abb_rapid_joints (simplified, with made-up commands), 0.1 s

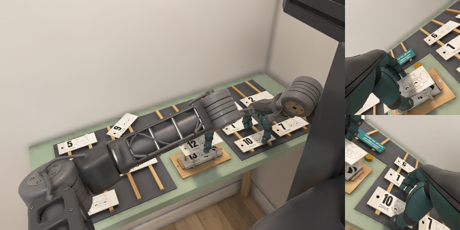R joints 19 36 -23 123 26 -86 31, 512 -206 872, 2 1 -100, 99 12 2, 61, tips 15 8 124, 24 84 125, 7 85 125, -10 40 66. L joints 69 18 -80 105 33 -97 86, 514 -26 896, 2 1 -100, -99 -12 -2, 48, tips 15 -13 125, 23 -76 126, 7 -76 126, -10 -40 64. Torso joints 364. Base. Camera -22 193 1469, 75 -20 -63, -31 -95 -6
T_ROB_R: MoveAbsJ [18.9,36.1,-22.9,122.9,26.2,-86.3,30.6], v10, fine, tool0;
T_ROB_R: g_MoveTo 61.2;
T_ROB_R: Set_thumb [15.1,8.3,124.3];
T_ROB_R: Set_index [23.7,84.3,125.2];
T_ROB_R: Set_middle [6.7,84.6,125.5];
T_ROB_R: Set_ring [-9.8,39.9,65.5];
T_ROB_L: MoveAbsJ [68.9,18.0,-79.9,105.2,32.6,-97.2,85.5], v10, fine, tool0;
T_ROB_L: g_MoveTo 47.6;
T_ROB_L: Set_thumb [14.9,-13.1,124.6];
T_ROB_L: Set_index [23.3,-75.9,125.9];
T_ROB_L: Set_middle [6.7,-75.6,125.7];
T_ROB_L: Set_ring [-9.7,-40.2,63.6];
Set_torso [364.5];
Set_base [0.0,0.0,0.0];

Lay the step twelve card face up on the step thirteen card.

T_ROB_R: Set_thumb [15.2,8.1,124.4];
T_ROB_R: Set_index [24.0,84.8,124.8];
T_ROB_R: Set_middle [6.6,84.7,124.8];
T_ROB_R: Set_ring [-9.8,39.7,65.1];
T_ROB_L: MoveAbsJ [68.6,18.7,-80.1,105.8,32.1,-95.7,84.9], v30, fine, tool0;
T_ROB_L: g_MoveTo 32.7;
T_ROB_L: Set_thumb [15.0,-16.0,124.5];
T_ROB_L: Set_index [23.1,-74.6,125.8];
T_ROB_L: Set_middle [6.7,-74.2,125.8];
T_ROB_L: Set_ring [-9.7,-40.2,63.5];
